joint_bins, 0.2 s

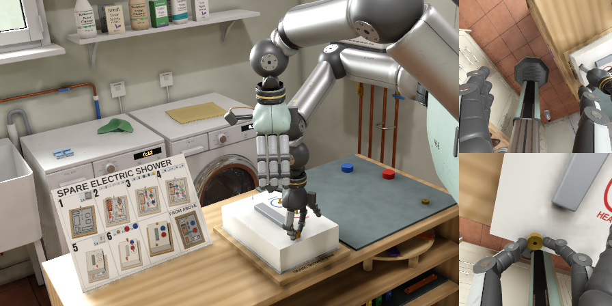R joints 94 56 -118 118 -67 -9 -91, 423 -289 121, 0 0 -100, -50 -87 0, 21, tips 0 -21 144, 23 102 130, 0 18 146, -23 100 131. L joints 138 3 -116 94 -63 46 -89, 483 -29 440, 0 0 -100, 0 -100 0, 126, tips 0 76 145, 23 -74 147, 0 -74 147, -23 -74 147. Torso joints 908. Base. Camera 494 999 903, 7 -92 -38, -100 -5 -6

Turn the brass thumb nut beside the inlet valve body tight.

128 128 128 128 128 128 130 9 128 132 127 128 125 130 128 123 126 128 126 130 128 128 128 128 128 128 128 255 128 128 128 128 128 128 128 128 128 128 128 128 128 128 128 128
